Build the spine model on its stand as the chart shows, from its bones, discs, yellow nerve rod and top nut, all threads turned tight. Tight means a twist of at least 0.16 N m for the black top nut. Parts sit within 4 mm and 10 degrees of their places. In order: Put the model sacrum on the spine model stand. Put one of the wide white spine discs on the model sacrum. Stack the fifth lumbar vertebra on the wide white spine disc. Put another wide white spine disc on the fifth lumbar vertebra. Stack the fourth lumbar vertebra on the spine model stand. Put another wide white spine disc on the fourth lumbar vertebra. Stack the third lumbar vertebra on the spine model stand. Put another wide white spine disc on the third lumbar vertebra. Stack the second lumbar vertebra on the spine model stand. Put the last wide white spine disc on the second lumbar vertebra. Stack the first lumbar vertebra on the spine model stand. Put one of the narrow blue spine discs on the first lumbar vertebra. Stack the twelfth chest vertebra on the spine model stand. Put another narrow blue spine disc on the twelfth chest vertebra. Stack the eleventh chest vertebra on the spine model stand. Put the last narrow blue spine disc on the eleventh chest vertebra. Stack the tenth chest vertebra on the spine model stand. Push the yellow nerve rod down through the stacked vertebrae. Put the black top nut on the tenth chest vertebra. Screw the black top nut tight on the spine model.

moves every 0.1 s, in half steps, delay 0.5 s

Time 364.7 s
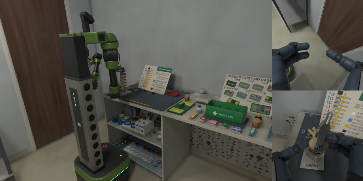C518 R454609751554555563582481446034t500473630i512522629m488528631e443636645 L345601787423564496489493599035t500527629i512474631m488474630e373635722

R503450430491520496500i500505501m500500499 L579534515477542491500
R534464423487532495500i500503501 L579532515477542491500
R567480426485542495500 L581532513479544490500
R587490429487546497500 L581532513479544490500
R603494438491546496500 L580532511479544490500
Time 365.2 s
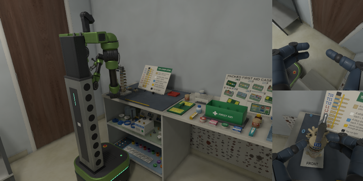C518 R452606748555555563582480446046t500468629i512528630m488533633e443636645 L361609791428569509519507598035t500527629i512474631m488474630e374635719

R615496448495544497500 L580532511479544490500
R625496462503538495500 L580534511479544490500
R631494473509532496500 L580536509479544490500
R635492480513526495500 L580538509479544490500
R635490482515522495500 L580538509481544488500
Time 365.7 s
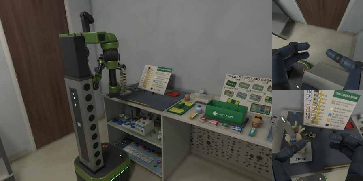C518 R462600733569558543566473430049t500466630i512532631m488532631e441635649 L378616795436575518549520585035t500527629i512474631m488474630e377635719

R633490479517518494500 L580538509481544488500
R631488471517518494500 L580538509481544488500
R628488459515518495500 L580540509479542488500
R626488449511520495500 L580540509479542488500
R622488440509522496500 L580540509479542488500
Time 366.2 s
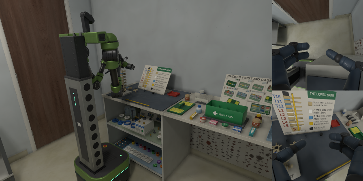C518 R489599726579555527546475415049t500466630i512532631m488532631e447635648 L395624797448582525574528562035t500527629i512474631m488474630e379634721

R619486435507524496500 L580538509479544488500
R616486433507524496500 L580538509479544488500
R614488434507522496500 L580536509479544490500
R604488442507518496500 L578534509479544490500
R588490452507516496500 L578532509479544490500
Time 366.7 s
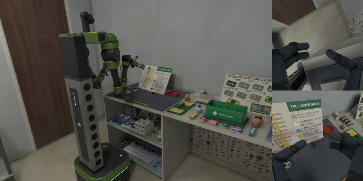C518 R516597718584550521534483407049t500466630i512532631m488532631e454636644 L412633800462589526590529532035t500527629i512474631m488474630e381633723

R557492469 L575530508479544490500
R529496483 L575530508481544490500
R508498492502502500500 L575528506481544490500
L575526504481544490500
L574524502481544490500
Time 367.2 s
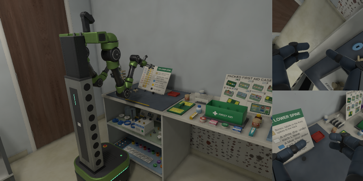C518 R540594705587548511519488403049t500466630i512532631m488532631e461635643 L430641802476595521597525497035t500527629i512474631m488474630e385631729

L573526498481544490500
L574528494481544488500
L572534492480542486500
L559542491483536487500
L545548492487528489500
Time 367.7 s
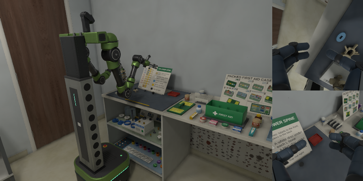C518 R545594702588547509515489402049t500466630i512532631m488532631e464635642 L446647803487598513592517464035t500527629i512474631m488474630e391626736

L527538492
L513520495497508497500
hold
hold
hold
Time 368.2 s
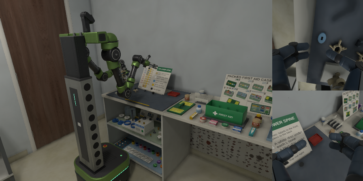C518 R546594702588547509515489402049t500466630i512532631m488532631e464635642 L460654802497600503579505439035t500527629i512474631m488474630e398619744

hold
hold
R498498500
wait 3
L497520497500502498500
L495540497
